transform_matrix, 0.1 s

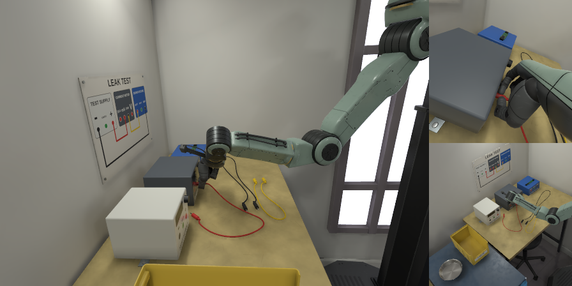R 736 82 41, 29 1 -96, 2 -100 0, 0, tips 20 44 128, 27 67 131, 8 54 76, -14 52 67. Camera 567 820 457, 14 -94 -32, -99 -13 -5
matrix: 0.956 0.024 0.291 0.736 0.022 -1.000 0.010 0.082 0.292 -0.003 -0.957 0.041; gripper: 0.000; thumb: 0.020 0.044 0.128; index: 0.027 0.067 0.131; middle: 0.008 0.054 0.076; ring: -0.014 0.052 0.067

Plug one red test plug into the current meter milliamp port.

matrix: 0.955 0.031 0.295 0.735 0.028 -1.000 0.012 0.084 0.295 -0.003 -0.956 0.042; thumb: 0.024 0.058 0.120; index: 0.028 0.051 0.121
